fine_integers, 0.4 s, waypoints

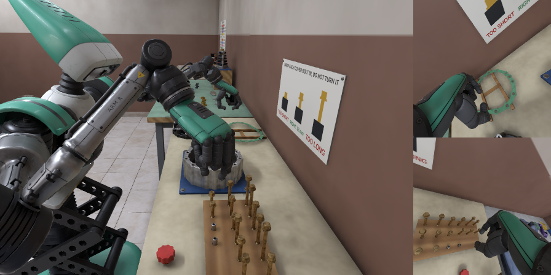R 515 -358 195, 4 -3 -100, 83 -56 5, 9, tips 15 29 125, 15 64 125, 6 44 75, -10 40 66, -21 39 60. L 625 299 121, -1 0 -100, -100 0 1, 12, tips 17 -28 106, 17 -67 107, 6 -44 75, -10 -40 66, -21 -39 60. Base. Camera 485 -762 429, 4 92 -38, 100 -4 1
51507,-35798,19498,27343,14565,329,925,1475,2944,12475,1516,6388,12490,618,4351,7454,-974,4026,6594,-2129,3889,5995,62499,29906,12071,22177,-22186,-167,1250,1710,-2765,10646,1729,-6674,10750,613,-4354,7453,-993,-3987,6637,-2144,-3916,5986,0,0,0

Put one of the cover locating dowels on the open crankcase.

52313,-35765,18362,29332,9959,204,930,1473,2955,12475,1492,6452,12498,610,4337,7449,-1013,4029,6581,-2105,3890,6008,62916,34635,11957,22196,-22181,-186,1232,1701,-2762,10570,1720,-6641,10746,585,-4398,7432,-994,-3989,6637,-2124,-3916,5999,-29,1,-1
